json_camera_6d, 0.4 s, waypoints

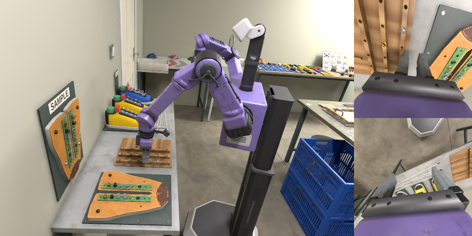R 123 -250 1376, -8 89 45, -25 42 -87, 94. L -143 186 1048, -8 89 45, 4 45 -89, 24. Base. Camera 707, 8 -89 -45
{"right": {"position": [0.123, -0.250, 1.376], "rotation": [0.966, 0.181, -0.187, -0.248, 0.421, -0.873], "gripper": 0.094}, "left": {"position": [-0.143, 0.186, 1.048], "rotation": [0.996, 0.058, 0.070, 0.037, 0.450, -0.892], "gripper": 0.024}, "base": [0.000, 0.000, 0.000]}

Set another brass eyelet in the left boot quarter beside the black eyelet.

{"right": {"position": [0.123, -0.250, 1.376], "rotation": [0.966, 0.181, -0.187, -0.248, 0.420, -0.873], "gripper": 0.094}, "left": {"position": [-0.138, 0.154, 1.124], "rotation": [0.996, 0.057, 0.068, 0.035, 0.456, -0.889], "gripper": 0.024}, "base": [0.000, 0.000, 0.000]}
